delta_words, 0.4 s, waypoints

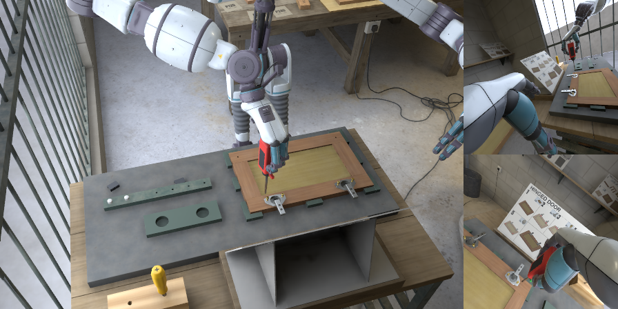R 101 834 789, 0 100 -1, 42 -1 -91, 36, tips 22 29 153, 30 85 154, 6 87 154. L 627 887 891, -42 91 -7, 59 33 74, 119, tips 21 14 152, 30 -130 154, 6 -130 154. Base. Camera 1078, 0 72 69, 100 0 0

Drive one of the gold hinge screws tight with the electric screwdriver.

R right 7 down 12 away 4 ccw 1 close 15t502527493i500482495m500491497 L right 0i500500500 B500500500
